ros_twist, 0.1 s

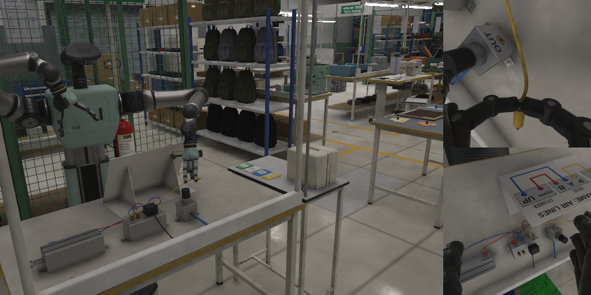R 288 -62 420, 0 35 -94, 0 94 35, 126, tips 0 -75 145, 23 74 147, 0 74 147, -23 74 147. L 459 371 136, 37 -12 -92, -77 51 -38, 1, tips 0 14 129, 23 -80 144, 0 -5 131, -23 -81 144. Base. Camera 1862 -259 754, -84 47 -29, 49 87 -2

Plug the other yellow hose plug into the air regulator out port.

right_twist: {linear: {x: 0.000, y: 0.000, z: 0.000}, angular: {x: 0.00, y: 0.00, z: 0.00}}
right_gripper: {position: 0.126}
right_thumb: {thumb_x: 0.000, thumb_y: 0.000, thumb_z: 0.000}
right_index: {index_x: 0.000, index_y: 0.000, index_z: 0.000}
right_middle: {middle_x: 0.000, middle_y: 0.000, middle_z: 0.000}
right_ring: {ring_x: 0.000, ring_y: 0.000, ring_z: 0.000}
left_twist: {linear: {x: -0.046, y: -0.176, z: -0.092}, angular: {x: -0.39, y: -0.20, z: -1.47}}
left_gripper: {position: 0.000}
left_thumb: {thumb_x: 0.000, thumb_y: 0.000, thumb_z: 0.000}
left_index: {index_x: 0.000, index_y: 0.000, index_z: 0.000}
left_middle: {middle_x: 0.000, middle_y: 0.000, middle_z: 0.000}
left_ring: {ring_x: 0.000, ring_y: 0.009, ring_z: 0.005}
cmd_vel: {linear: {x: 0.000, y: 0.000}, angular: {z: 0.00}}
